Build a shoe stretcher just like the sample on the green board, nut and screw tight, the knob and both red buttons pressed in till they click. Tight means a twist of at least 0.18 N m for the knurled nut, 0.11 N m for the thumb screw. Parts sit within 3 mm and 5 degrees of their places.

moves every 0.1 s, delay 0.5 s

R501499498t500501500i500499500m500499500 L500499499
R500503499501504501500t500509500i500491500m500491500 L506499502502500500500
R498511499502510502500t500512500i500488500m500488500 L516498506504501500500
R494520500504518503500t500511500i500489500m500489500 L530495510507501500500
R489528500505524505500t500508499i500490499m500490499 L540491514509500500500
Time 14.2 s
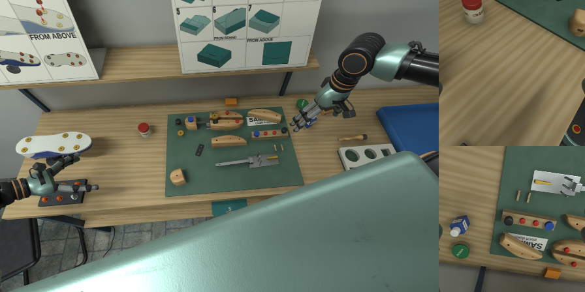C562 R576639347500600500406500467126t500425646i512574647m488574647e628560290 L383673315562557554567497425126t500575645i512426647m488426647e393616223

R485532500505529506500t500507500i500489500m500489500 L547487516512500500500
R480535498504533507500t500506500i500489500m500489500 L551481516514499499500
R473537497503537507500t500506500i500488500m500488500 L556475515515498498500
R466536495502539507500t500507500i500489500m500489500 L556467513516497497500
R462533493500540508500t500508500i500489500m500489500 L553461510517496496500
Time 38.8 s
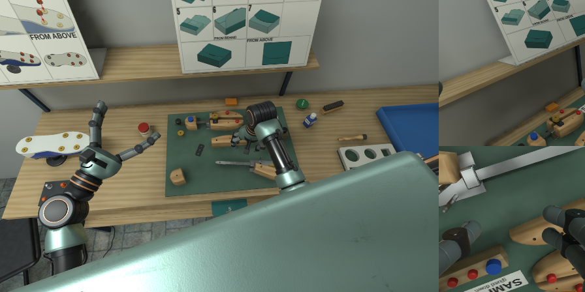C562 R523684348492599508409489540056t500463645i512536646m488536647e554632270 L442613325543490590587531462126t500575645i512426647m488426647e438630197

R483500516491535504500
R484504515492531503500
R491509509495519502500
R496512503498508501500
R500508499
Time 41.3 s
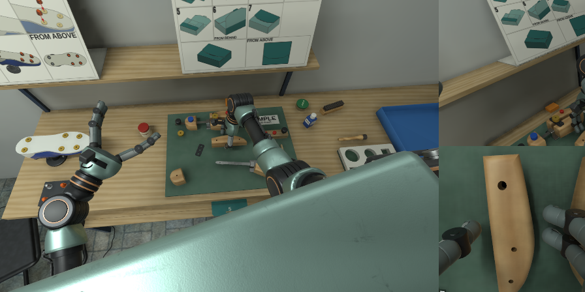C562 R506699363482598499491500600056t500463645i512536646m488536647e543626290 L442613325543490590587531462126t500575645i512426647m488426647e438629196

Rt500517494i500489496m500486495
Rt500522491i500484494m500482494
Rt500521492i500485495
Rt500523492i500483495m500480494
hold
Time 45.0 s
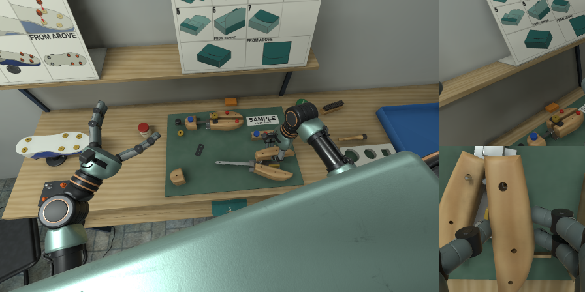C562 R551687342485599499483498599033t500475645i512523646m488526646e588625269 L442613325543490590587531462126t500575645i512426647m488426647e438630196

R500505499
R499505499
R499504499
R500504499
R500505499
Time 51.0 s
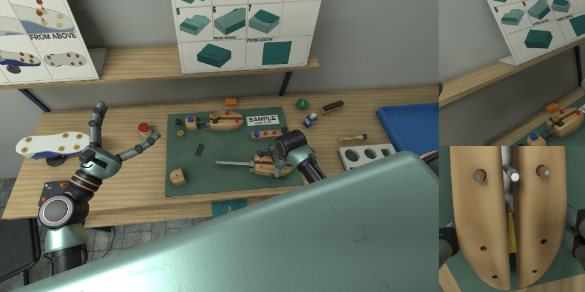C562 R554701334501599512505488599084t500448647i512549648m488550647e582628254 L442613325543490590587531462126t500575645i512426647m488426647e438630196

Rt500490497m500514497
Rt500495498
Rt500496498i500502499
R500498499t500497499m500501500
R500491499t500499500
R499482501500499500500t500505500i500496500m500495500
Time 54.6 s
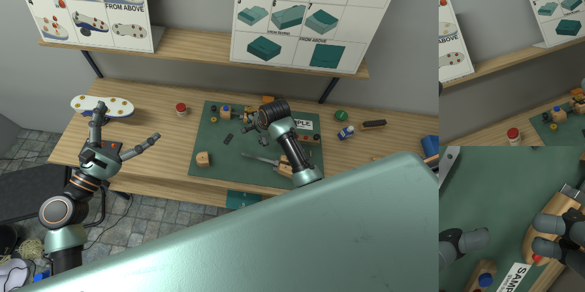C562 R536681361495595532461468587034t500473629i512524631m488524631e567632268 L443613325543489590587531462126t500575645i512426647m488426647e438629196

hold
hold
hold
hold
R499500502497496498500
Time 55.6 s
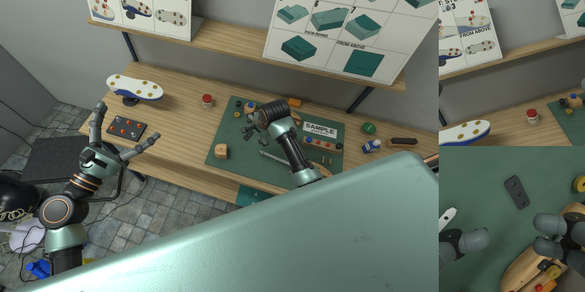C562 R536681361495595532461469587035t500473629i512525631m488525631e566632270 L442613325543489590587531462126t500575645i512426647m488426647e438630196

R497515510490486498500
R499513503496493499500
R500508498
hold
hold
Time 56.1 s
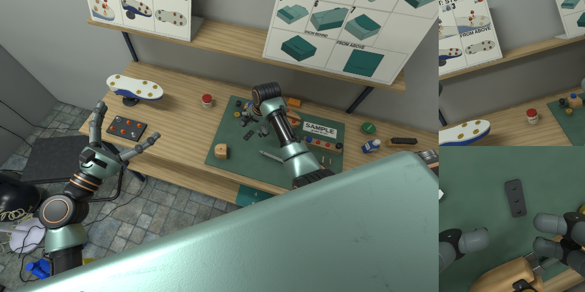C562 R533687370499600506431495572035t500473629i512525631m488525631e556626292 L442613325543490590587531462126t500575645i512426647m488426647e438629196

hold
R500507500
R500515501
R499522501
R499524501
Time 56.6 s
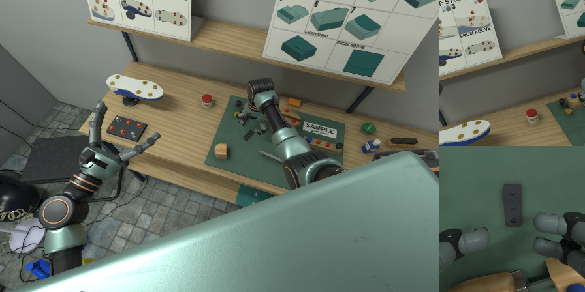C562 R533691372500600500424500565035t500473629i512525631m488525631e554624296 L442613325543489590587531462126t500575645i512426647m488426647e438629196

R499523500500501500500
R500519500
R500514499
R500511498
R500505499
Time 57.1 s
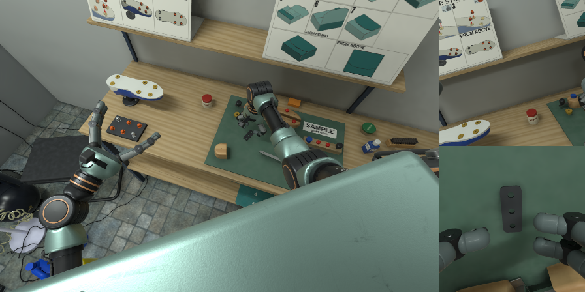C562 R532698373500600500425500566035t500473629i512525631m488525631e552623298 L442613325543490590587531462126t500575645i512426647m488426647e438629196

hold
hold
hold
hold
R500500499
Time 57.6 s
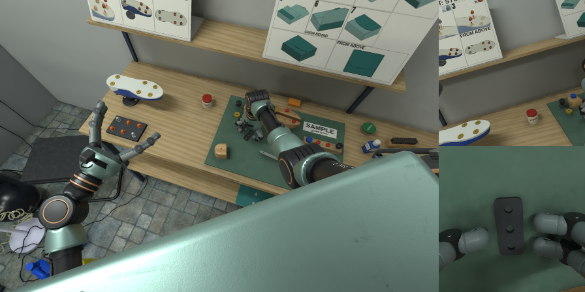C562 R532707373500600500425500566035t500473629i512525631m488525631e551622300 L442613325543490590587531462126t500575645i512426647m488426647e438629196

hold
R500500499t500506500i500495500m500496500
R500500499t500507500m500495500
Ri500495500m500495500
Ri500495500m500495500
Ri500495500m500495500
Rt500501500i500495500m500495500
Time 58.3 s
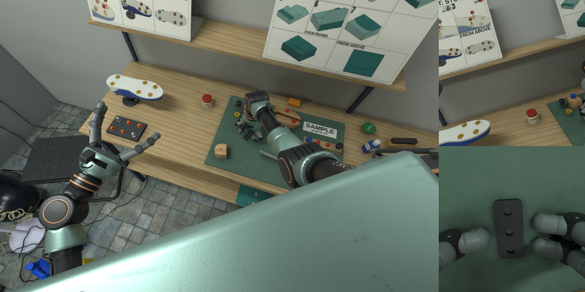C562 R532708373500600500425500566034t500474629i512525631m488525631e551622300 L442613325543490590587531462126t500575645i512426647m488426647e438629196

Rt500502500i500495500m500495500
Rt500498500i500499500m500498500
Rt500501499i500499499m500499499
Rt500502498i500498498m500498498
R501501499m500499499
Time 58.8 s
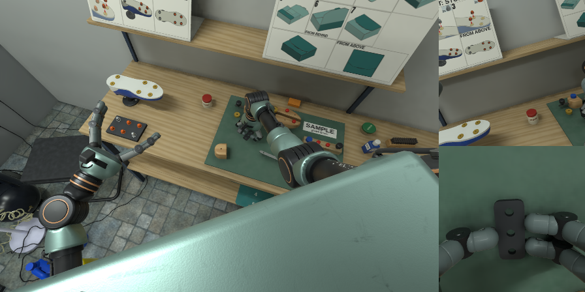C562 R532708373500600500425500566020t500480630i512517631m488517631e550622300 L442613325543490590587531462126t500575645i512426647m488426647e438629196

Rt500504499i500497499m500497499
hold
R501500499
Rt500503499
hold
R501500499
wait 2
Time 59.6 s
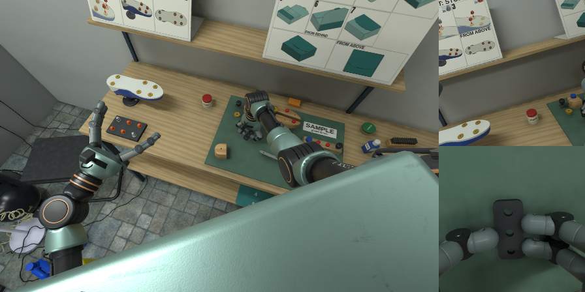C562 R532708373500600500425500566018t500480629i512516630m488516630e551621301 L442613325543489590587531462126t500575645i512426647m488426647e438629196

R501493499500499500500
R502484498
R508471493501497500500
R517465485501496500500
R530471473500495501500
R541482464500494501500t500504498
R548490460499493500500
R548492459499494500500
R547492461500494501500
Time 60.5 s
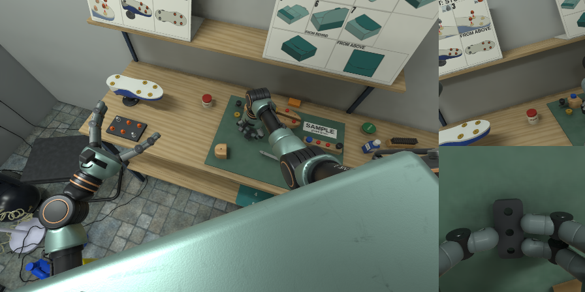C562 R534700371500600501423500564018t500480629i512515631m488515630e556625293 L443613325543490590587531462126t500575645i512426647m488426647e438629196

R547492459500494501500
R548492459500493500500
R547493460500494500500
R540493465500495501500
R533495471499496501500
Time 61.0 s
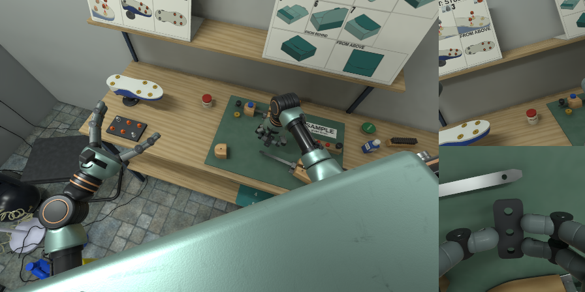C562 R555692353499600501417499556018t500480629i512515631m488515631e582626275 L442613325543490590587531462126t500575645i512426647m488426647e438629196

R521499481499497500500
R511504490
R503504496500499500500
hold
hold
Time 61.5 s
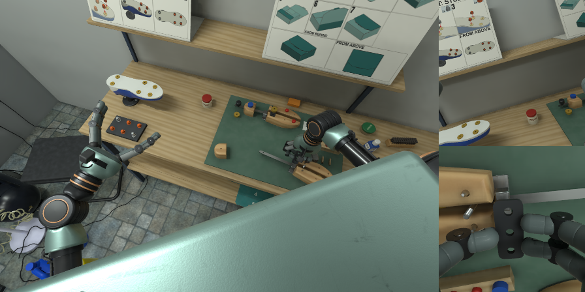C562 R578689334498600501412498547018t500480629i512515631m488515631e613607264 L442613325543490590587531462126t500575645i512426647m488426647e437630197

hold
R500500499
R499501498
R499503498
R499504498
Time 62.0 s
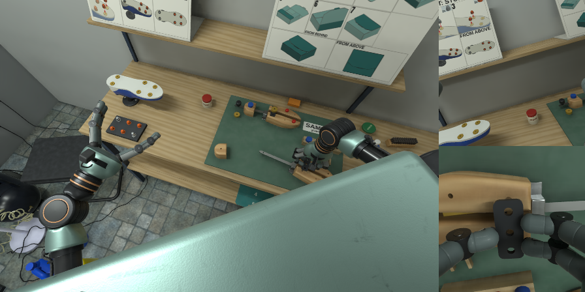C562 R583690330498600500410498544018t500480629i512515631m488515631e616604263 L442613325543490590587531462126t500575645i512426647m488426647e438630197

R499504499
R499504499
R500505499
R500505499
R500505499
R499505499
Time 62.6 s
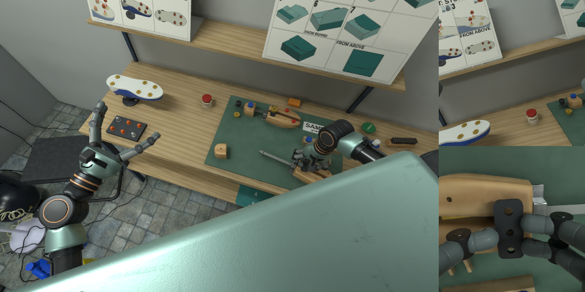C562 R583692330498600500410498544018t500480629i512515631m488515631e615606262 L442613325543490590587531462126t500575645i512426647m488426647e438630197

R500504499
R500503499
R500502499
hold
R500499499
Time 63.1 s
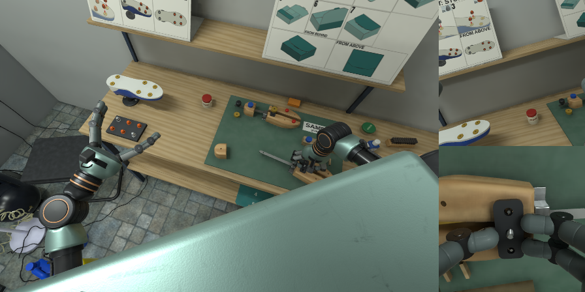C562 R583696330498600500410498545018t500480629i512515631m488515631e612608261 L442613325543490590587531462126t500575645i512426647m488426647e438630197

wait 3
R499499499
hold
Rt500502499i500498500m500498500
R499499500499500500500t500501500i500499500m500499500
Rt500499500i500501500m500501500
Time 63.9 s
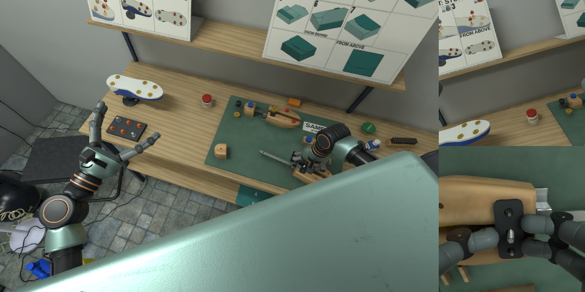C562 R583697330498600500410498544018t500480629i512515631m488515631e612609261 L442613325543490590587531462126t500575645i512426647m488426647e438630197

Rt500497500i500503500m500503500
Rt500495500i500505500m500505500
Rt500493500i500509500m500509500
Rt500496500
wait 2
R500499499
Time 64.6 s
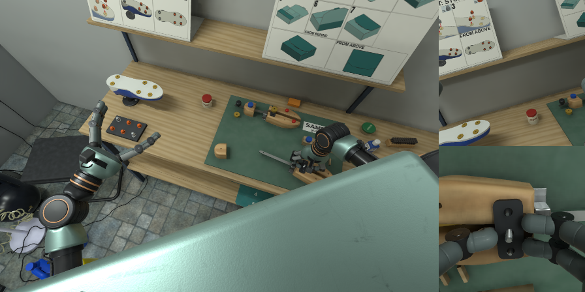C562 R583697330498600499410499544023t500478629i512518631m488518631e611610262 L442613325543490590587531462126t500575645i512426647m488426647e438630196

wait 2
R500497499
R500492499
R500488499
R499487499
R499490499
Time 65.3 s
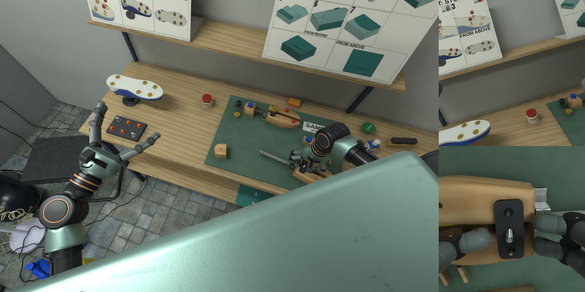C562 R583697330498600499410499544034t500474629i512525631m488525631e611610262 L442613325543490590587531462126t500575645i512426647m488426647e438630197

R499494499
hold
R500499499
hold
Rt500499501i500501501m500501501
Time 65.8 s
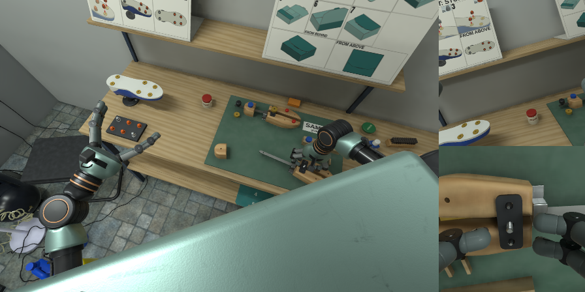C562 R583692330498600500410499545034t500474629i512525631m488525631e614606263 L442613325543490590587531462126t500575645i512426647m488426647e438630197

Rt500491509i500509508m500509508
Rt500476516i500526516m500526516
Rt500462516i500540515m500540515
Rt500461508i500536509m500536509
Rt500477502
Rt500487498i500512499m500512499
hold
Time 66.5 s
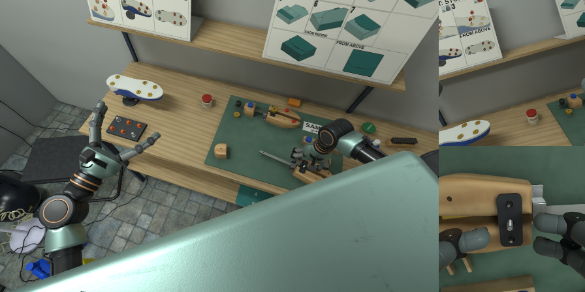C562 R583692330498600499410499544043t500469634i512530636m488530635e615606263 L442613325543490590587531462126t500575645i512426647m488426647e438630197

Ri500503499m500503499
R498497501501500500500t500506499i500494499m500494499
R494494505502500500500t500512500i500488500m500488500
R487488513503501500500
R476481523504501501500t500509499i500490499m500489499
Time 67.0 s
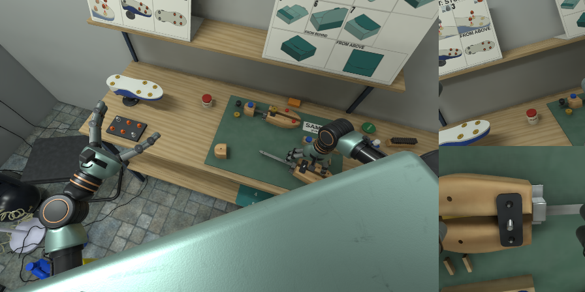C562 R583692330498600499410499544126t500428646i512572648m488572647e615606263 L442613325543490590587531462126t500575645i512426647m488426647e438630197

R468474531506501501500t500507499i500490499m500490499
R463470536507501501500t500506500i500490500m500489500
R461468539508502501500t500506500i500488500m500488500
R461468539508502501500t500506500i500488500m500488500
R461468539508501501500t500507500i500489500m500488500
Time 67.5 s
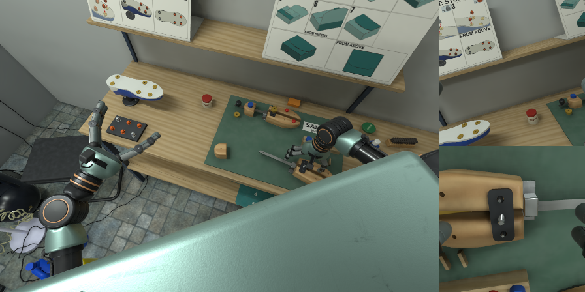C562 R579689334498600502411497545108t500437646i512562647m488562647e612608265 L442613325543490590587531462126t500575645i512426647m488426647e438630197

R462468539508501502500t500508500i500488500m500488500
R462469538508501502500t500509500i500488500m500488500
R462469537508501501500t500509500i500489500m500494500
R461468539508502501500t500509500i500495500m500495500
R462468538508502502500t500509500i500496500m500496500
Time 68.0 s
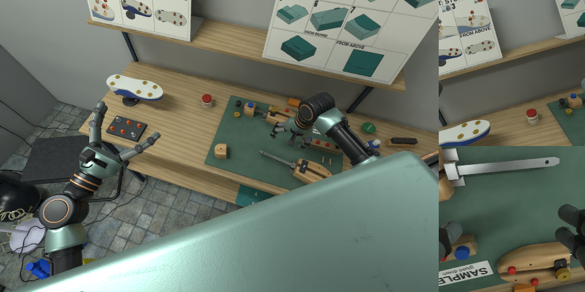C562 R562675352496599514412490546085t500445645i512548647m488547647e599618272 L442613325543490590587531462126t500575645i512426647m488426647e438630196

R463469537508501502500t500501500i500498500m500498500
R467472533507501501500t500507499i500492499m500492499
R474478526506501501500t500505500i500499500m500499500
R482484517t500505500
R490490509503500501500t500501500i500502500m500501500
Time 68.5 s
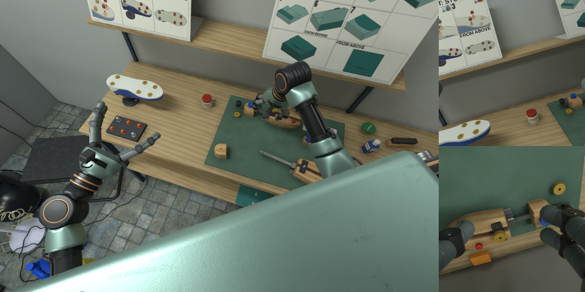C562 R542659372494596527413482546059t500458646i512533647m488534647e575626286 L442613325543490590587531462126t500575645i512426647m488426647e438629196

R496495503t500502500i500502500m500501500
Ri500501500
hold
hold
hold
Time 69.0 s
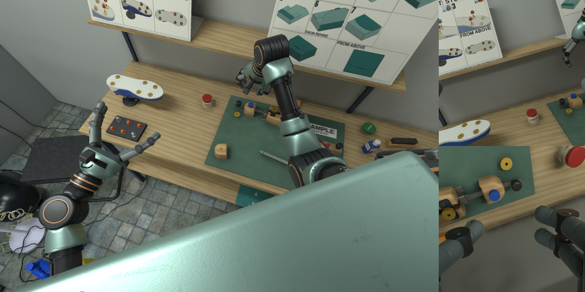C562 R527646389492593537415475546046t500466645i512530647m488530647e556623298 L443613325543490590587531462126t500575645i512426647m488426647e438629196

hold
R500502499 L500502499
R500507499e499508501 L500507499e500509501
R500515499e499516501 L501514499e500517501
R501521499e499522500 L500521499e500522501
R500526499e499522499 L500526499e501522500
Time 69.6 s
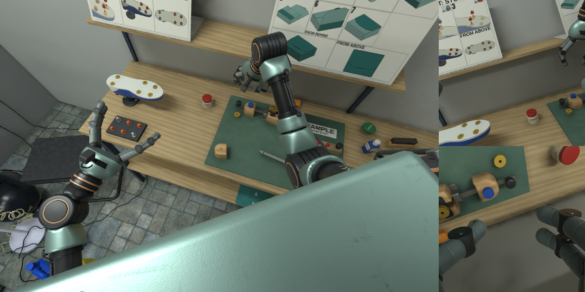C562 R526646389492592538415474545046t500468645i512530647m488530646e555623298 L442613325543490590587531462126t500575645i512426647m488426647e438629196

R500526499e499523499 L500526499e501522500
R500523499e499522500 L501523498e501523500
R501519499e499521501 L500520498e500522501
R501520499e499522501 L500520499e499522501
R500522499e499522500 L500522499e500523501
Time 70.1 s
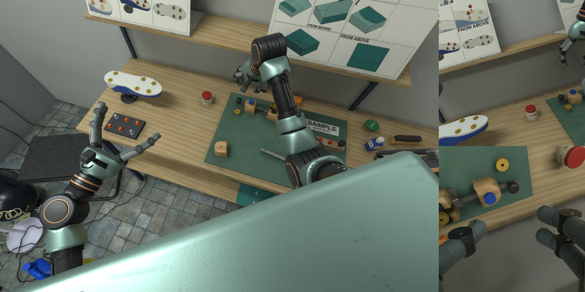C562 R526647389492592538415474545046t500468645i512530647m488530646e555623297 L442615325543490590587531462126t500575645i512426647m488426647e438629196

R500521499e499522500 L500521499e500522501
R500519499e499521501 L500520499e500522501
R500518499e499521501 L500519499e500521501
R500519499e499521501 L501520499e500522501
R501521499e499522500 L500521499e500522501
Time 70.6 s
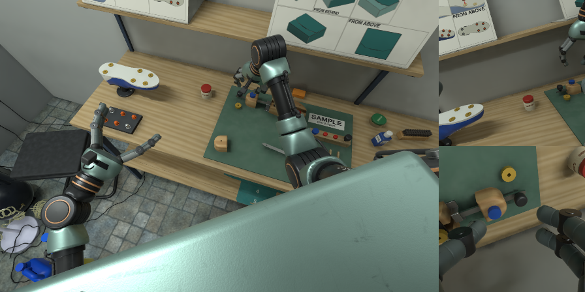C562 R526648389492592538415474545046t500468645i512530647m488530646e555623297 L442615325543489590587531462126t500575645i512426647m488426647e438629196

R501518499e499521501 L500517499e499522501
R501512499e499518502 L500512499e498519501
R500504499
hold
hold
